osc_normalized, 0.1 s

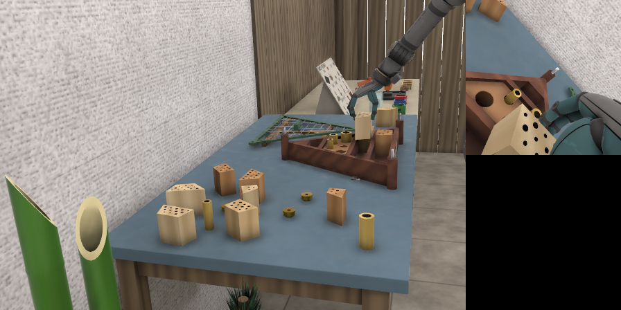R 455 -167 141, 0 0 -100, 100 0 0, 37, tips 13 13 104, 20 63 105, 5 63 105. Base. Camera 291 1367 491, 35 -89 -28, -93 -35 -8

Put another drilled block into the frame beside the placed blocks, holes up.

[0.000, 0.000, 0.000, 0.000, 0.000, 0.000, 0.43, 0.000, 0.000, 0.000, 0.000, 0.000, 0.000, 0.000, 0.000, 0.000, 0.000, 0.000, 0.000]
